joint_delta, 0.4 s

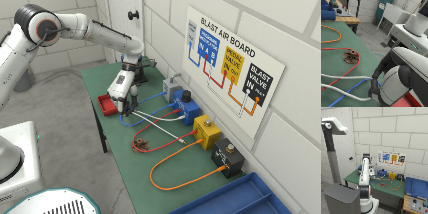R joints -22 47 79 -50 110 146, 573 111 57, 10 -19 -98, -87 -50 1, 0, tips 24 56 155, 26 74 157, 10 64 89, -14 61 79, -31 59 72. Torso joints 513. Base. Camera 353 -635 796, 33 66 -67, 90 -44 1

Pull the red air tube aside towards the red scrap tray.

R481551482535450543500t501510495i502490494m500500500r500500500l501500500 B500500500
